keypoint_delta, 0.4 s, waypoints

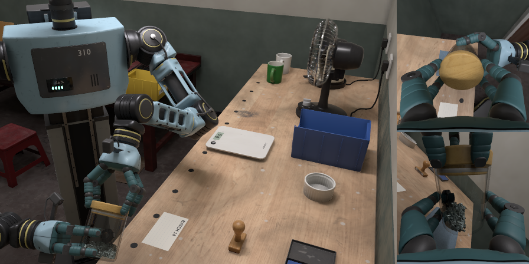R -198 587 580, 99 -1 -15, -11 -70 -71, 71, tips 18 -43 130, 19 44 131, -19 44 131, -19 -43 131. L -184 534 631, -19 71 -68, -96 0 27, 63, tips 19 37 130, 19 -42 131, -19 -42 131, -19 37 131. Camera 1527, 0 49 87, 100 -1 0

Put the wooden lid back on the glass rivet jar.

R502496504499488491502508512t500542488i500441475m500441475r500558475 L499507495514499495485499503t499463487i500557477m502557476r500447475
